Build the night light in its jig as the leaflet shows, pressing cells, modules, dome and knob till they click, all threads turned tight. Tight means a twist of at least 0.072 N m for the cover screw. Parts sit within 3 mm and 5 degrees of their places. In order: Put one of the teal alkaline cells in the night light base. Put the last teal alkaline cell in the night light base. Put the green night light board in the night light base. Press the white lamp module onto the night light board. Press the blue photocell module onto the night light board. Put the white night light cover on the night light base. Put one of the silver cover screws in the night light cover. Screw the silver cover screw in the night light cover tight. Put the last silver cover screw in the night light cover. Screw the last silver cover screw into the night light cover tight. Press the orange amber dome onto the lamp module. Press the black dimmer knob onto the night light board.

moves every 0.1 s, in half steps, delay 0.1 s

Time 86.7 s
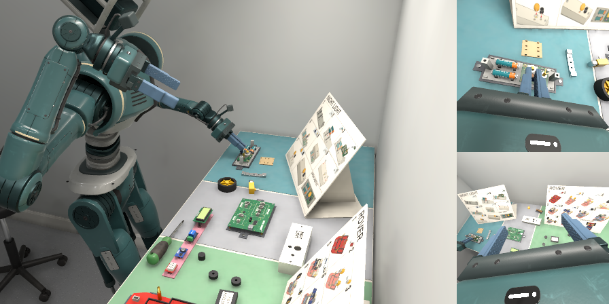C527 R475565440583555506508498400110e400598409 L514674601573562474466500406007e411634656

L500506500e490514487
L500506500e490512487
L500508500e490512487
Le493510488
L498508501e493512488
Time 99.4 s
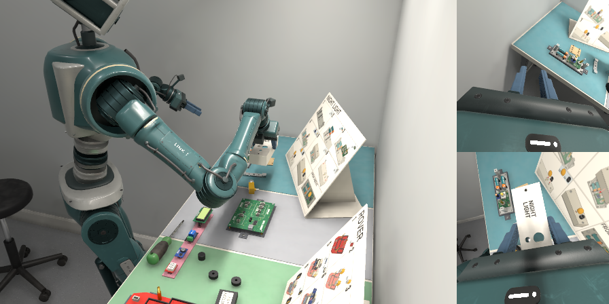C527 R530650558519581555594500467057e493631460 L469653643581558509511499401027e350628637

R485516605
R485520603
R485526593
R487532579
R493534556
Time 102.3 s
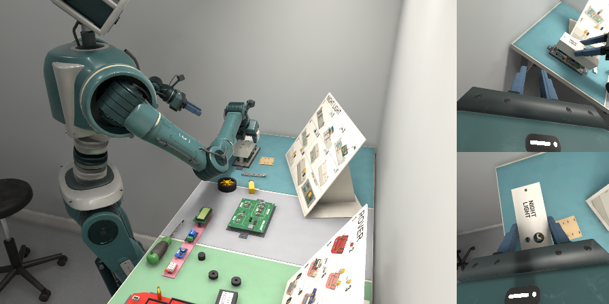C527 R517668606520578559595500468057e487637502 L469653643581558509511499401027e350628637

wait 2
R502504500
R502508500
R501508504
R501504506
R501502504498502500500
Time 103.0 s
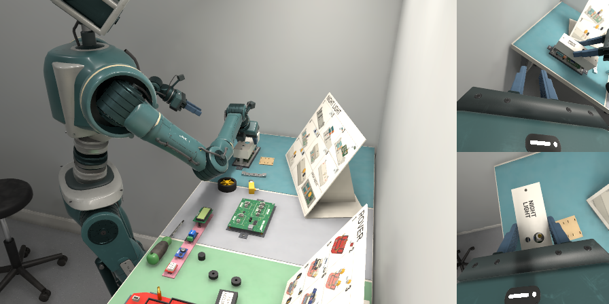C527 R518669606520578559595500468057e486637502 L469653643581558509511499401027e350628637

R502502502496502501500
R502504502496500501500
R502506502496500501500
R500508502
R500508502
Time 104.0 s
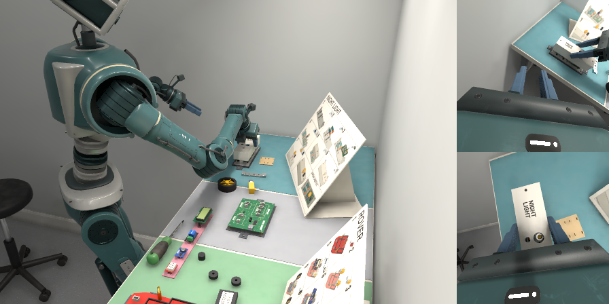C527 R518673607519581556594500467057e486636505 L469653643581558509511499401027e350628637

R500512500
R500510500
R500510500
R500510500
R502508500
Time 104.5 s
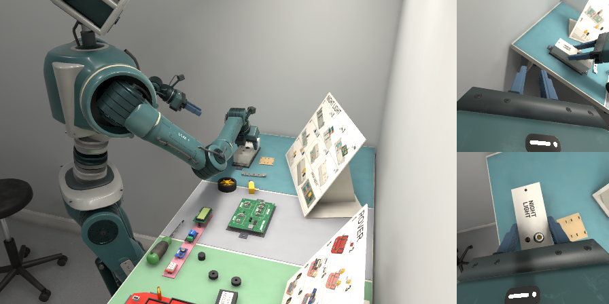C527 R518676607519581556594500467057e485637504 L469653643581558509511499401027e350628637

R502506500
R500504502
R498504502
hold
R500502500
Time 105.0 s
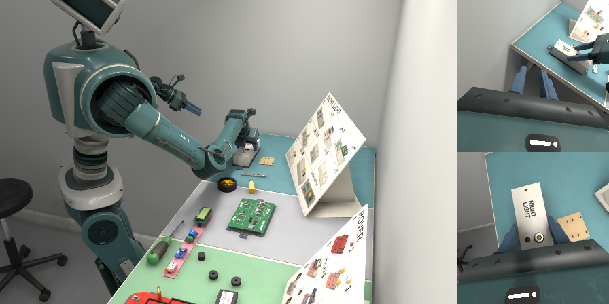C527 R518677607519581556595500467057e485637505 L469653643581558509511499401027e350628637

R502504500
R502508500
R502512500
R502516500
hold
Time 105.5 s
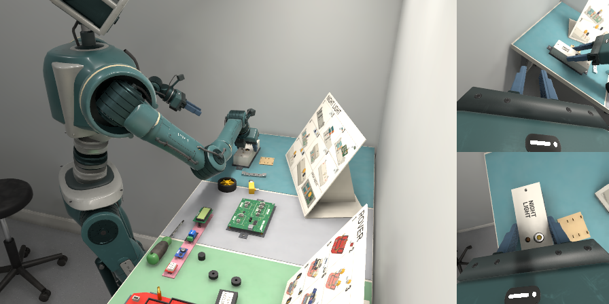C527 R518678607519581556595500467057e485637505 L469652643581558509511499401027e350628637

R502502500
hold
hold
hold
hold
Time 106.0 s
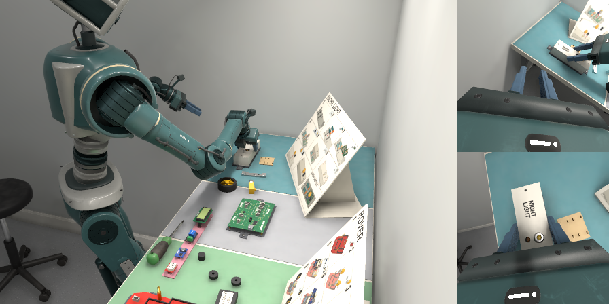C527 R518678607519581556595500468057e485637504 L469653643581558509511499401027e350628637

hold
R500502502500500500510
R500502502500500500509
hold
hold
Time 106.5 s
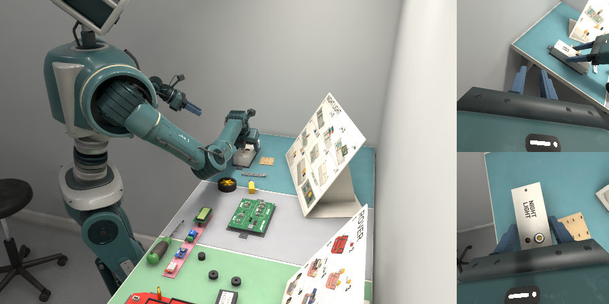C527 R518678607519581556595500468066e485637505 L469653643581558509511499401027e350628637

R500496498
R500484498
R503470496
R505454485498500502500
R510444467493500503500
R518446440491500503500
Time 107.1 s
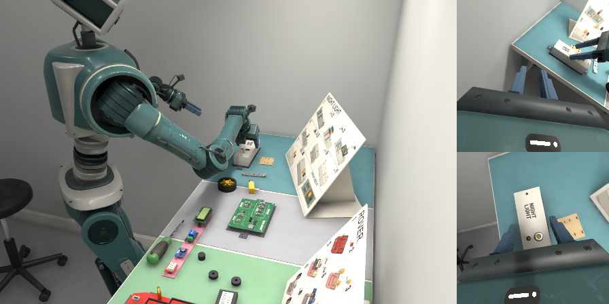C527 R518672605519581555595500468066e487636503 L469653643581558509511499401027e350628637

R524454419491500503500
R528462403489500504500
R529470397489500504500
R532476394489500504500e516492428
R532484394489500504500
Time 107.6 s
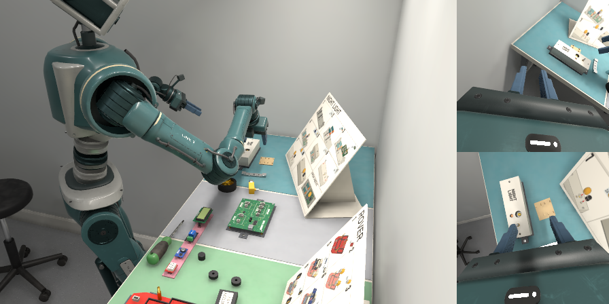C527 R525660584517586548594500467066e494633488 L469653643581558509511499401027e350628637

R532486394489500504500
R532488394489500504500
R532490394489500504500
R532494394489500504500
R532494394491500505500
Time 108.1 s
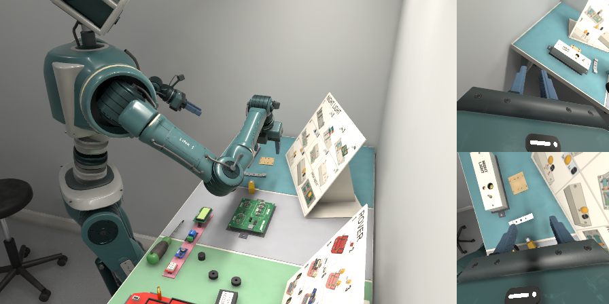C527 R534656556514591540594500467066e497629469 L469653643581558509511499401027e350628637

R532494392491500505500e491482434
R530498393489500502500
R530500395489500502500
R532500394489500504500
R534500394489500504500
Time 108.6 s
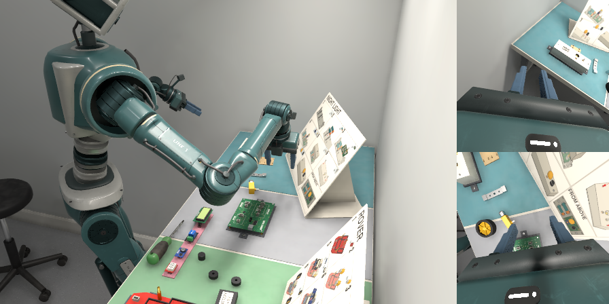C527 R542655527511594532594500467066e495623450 L469653643581558509511499401027e350628637

R532502394489502504500
R532504392489502504500
R532506392489500502500
R532506394489500502500
R532508394489500504500
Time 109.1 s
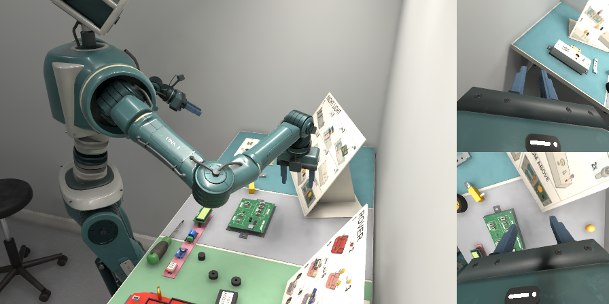C527 R551655498508597523594500467066e491615437 L469653643581558509511499401027e350628637

R532510394491500505500
R532512394491500503500
R532516396489500502500
R532518394489502502500
R532522396489502502500
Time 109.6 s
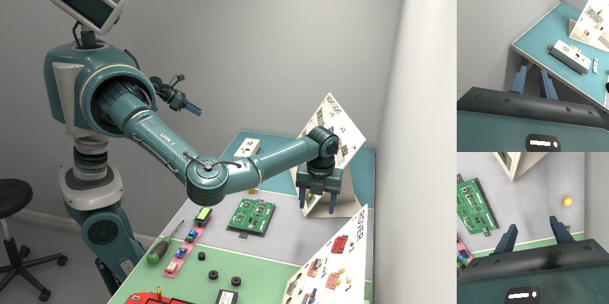C527 R560658470504599514594501467066e489609431 L469653643581558509511499401027e350628637

R532528396489500502500
R530534404489500504500
R526538419489500504500
R518540438489500502500
R513538460490500500500
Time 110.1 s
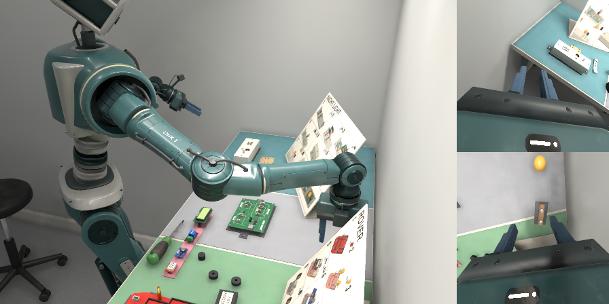C527 R567666444501600506594501466066e492608434 L469653643581558509511499401027e350628637

R508536479492500501500
R503528492
R500518500
R500508500
hold
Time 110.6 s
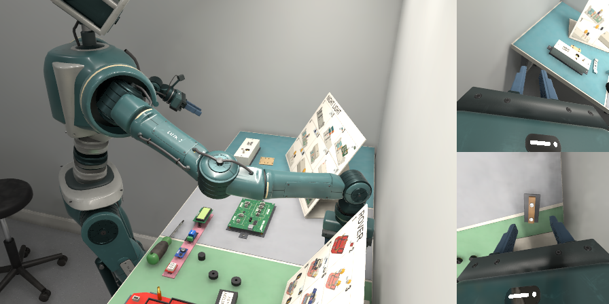C527 R569674438500600500594500466066e495610438 L469653643581558509511499401027e350628637

hold
R500500500
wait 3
R498504502500502500460
R498508502500502500460
R498510502500500500460
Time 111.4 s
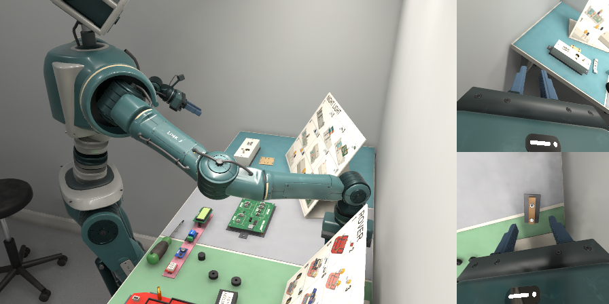C527 R569675438500600500594500465059e495610438 L469653643581558509511499401027e350628637

R498510502500500500465
R498510502
R500510502
R500512502
R500514500
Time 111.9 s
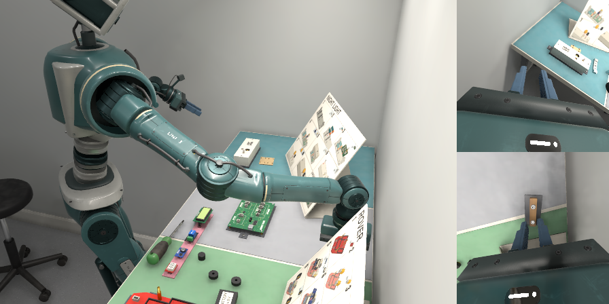C527 R568678439500600500594500465020e494611438 L469653643581558509511499401027e350628637

R500512500
R500508500
R500504500
hold
R500502500
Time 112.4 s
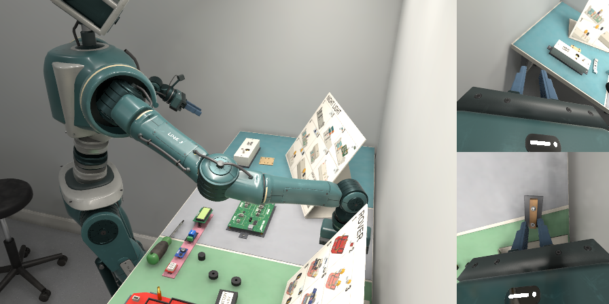C527 R568680439500600500594500465020e494612439 L469653643581558509511499401027e350628637

hold
hold
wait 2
R500500500500500500480
hold
hold
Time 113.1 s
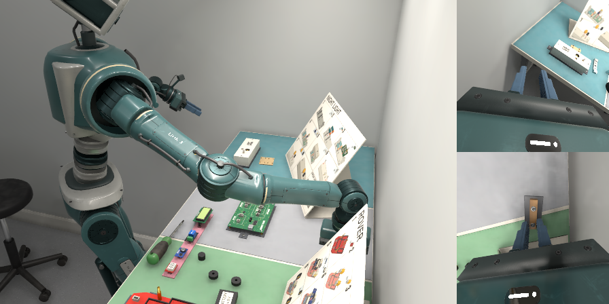C527 R568681439500600500594500465013e494612439 L469653643581558509511499401027e350628637

hold
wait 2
R500492500
R500482500
R497468504500496500500
R494454513500488500500e491492482
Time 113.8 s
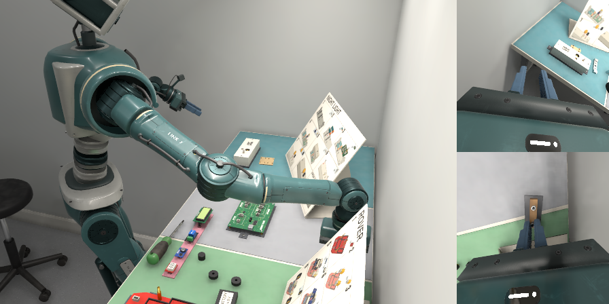C527 R568679439500600500594500465008e494611438 L469653643581558509511499401027e350628637

R487446528500480500500
R480444547500472502500
R474448569500468502500
R467456586500466500500
R462462595500466500500
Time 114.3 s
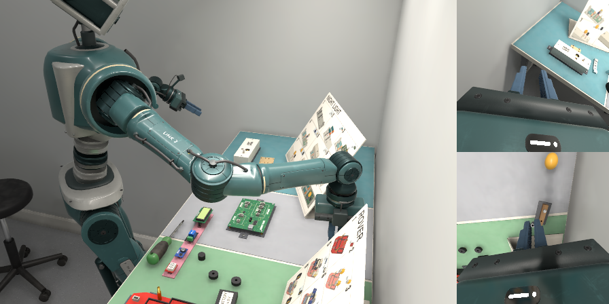C527 R565665449500600500599500485008e491608433 L469653643581558509511499401027e350628637

R461468599500468502500
R463474601502468502500
R463480603502468500500
R461484603500468500500
R461486603500466502500
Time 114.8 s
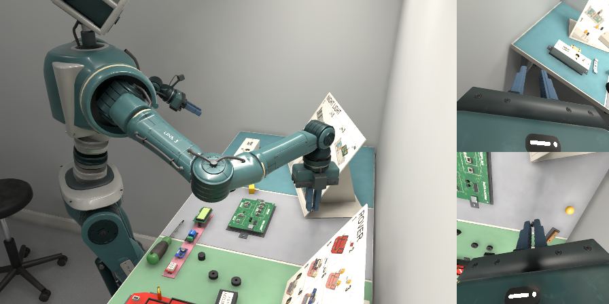C527 R554657475500600500599500515008e492609434 L469653643581558509511499401027e350628637

R463486603500466502500e521524544
R463490603500468500500
R463492603502468500500
R461494603502468500500e526502551
R461496603500468500500e528496553
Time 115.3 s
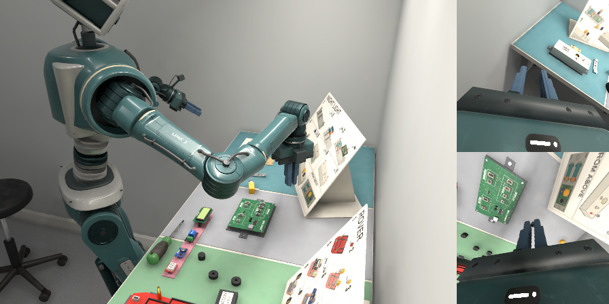C527 R544654503500600500590500544008e498614446 L469653643581558509511499401027e350628637

R461498603500468500500e529490558
R461500603500466500500e527496567
R463502603500466500500e522500573
R460504605502468500500e522492575
R461504603502468500500e519490578
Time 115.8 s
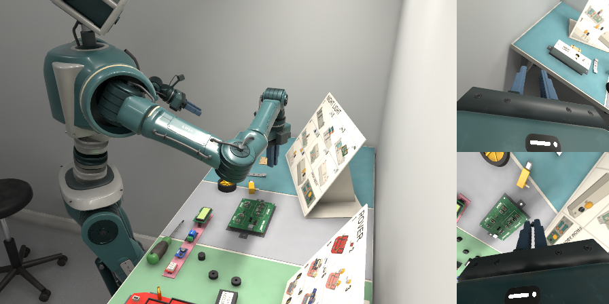C527 R533654530500600499572501570008e505613463 L469653643581558509511499401027e350628637

R463508603500468500500
R463512603500468500500
R463512603500468500500
R461514603502466500500
R461520603502466500500
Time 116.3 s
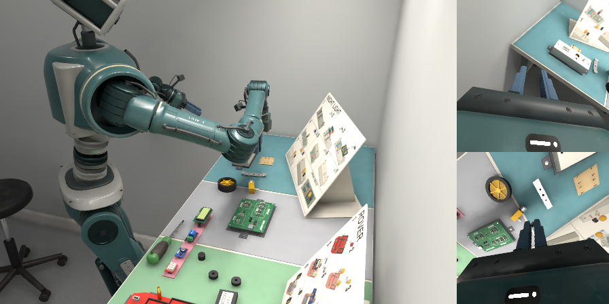C527 R523656558500600499548501588008e507612486 L469653643581558509511499401027e350628637

R463528599500468500500
R469532590500468500500
R473536577502468498500
R479538555502470498500
R489538531500476500500
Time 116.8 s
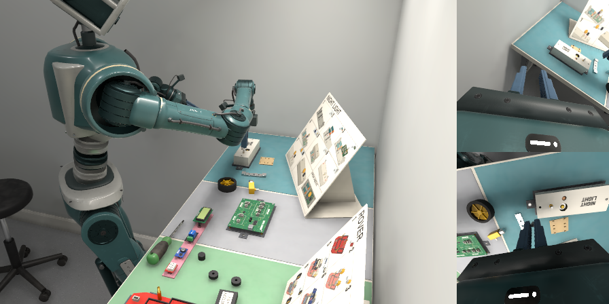C527 R513663583500600499519501598008e501611509 L469653643581558509511499401027e350628637

R496532513500484500500
R497524506502492500500
R500514502
R500506500
R500502498
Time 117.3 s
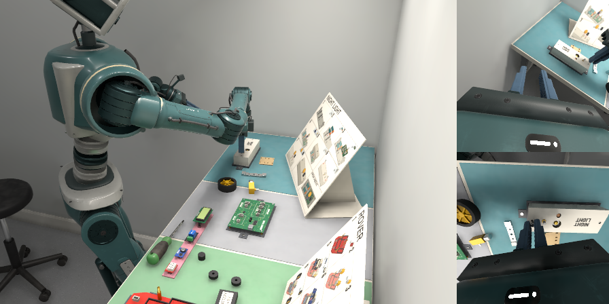C527 R511671587500600500506500600008e499613513 L469653643581558509511499401027e350628637

hold
hold
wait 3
R500502500
R500506500
R498508500
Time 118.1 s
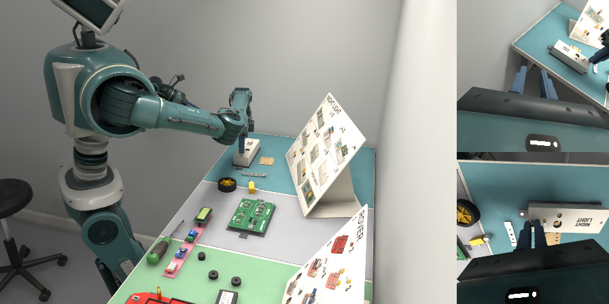C527 R511671587500600500506500600008e499613513 L469653643581558509511499401027e350628637

R498506500
R500506500
R502506498
R502506498
hold
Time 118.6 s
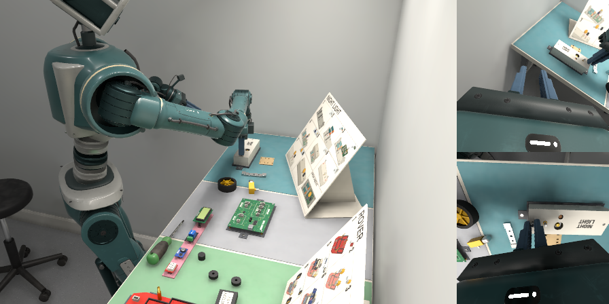C527 R511673587500600500506500600008e498614513 L469653643581558509511499401027e350628637

R502504500
R500506502
R500510502
R500512500
R500500500500500500500
